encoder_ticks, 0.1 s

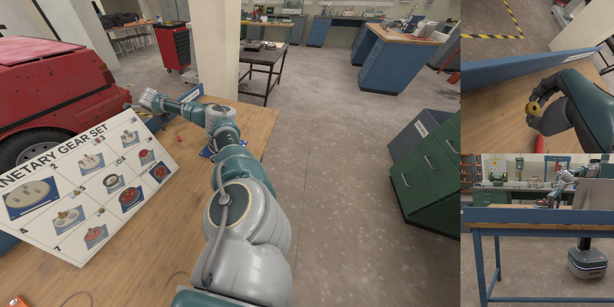R joints 59 69 -54 59 47 -68 58, 551 -665 910, 1 0 -100, 42 -91 0, 18, tips 15 28 124, 24 62 126, 6 61 126, -9 40 58, -21 40 53. Torso joints 670. Base. Head -78 46. Camera 71 -85 1393, 14 -68 -72, -98 -21 0
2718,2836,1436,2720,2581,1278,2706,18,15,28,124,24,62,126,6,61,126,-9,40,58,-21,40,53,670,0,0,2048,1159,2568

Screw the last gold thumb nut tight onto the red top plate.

2649,2988,1414,2868,2705,1359,2651,3,15,44,120,23,55,123,6,53,123,-10,41,57,-21,40,52,670,0,0,2048,1160,2568
